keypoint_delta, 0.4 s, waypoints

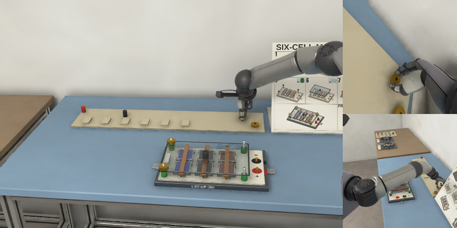R 219 672 1299, 0 100 2, 22 -2 97, 20, tips 13 22 104, 20 55 106, 5 55 105, -8 34 52. Base. Camera 694, -2 45 89, 100 5 0

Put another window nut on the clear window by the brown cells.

R500488500503500514496501486t500511498i499493498m500496498r500501496 B500500500
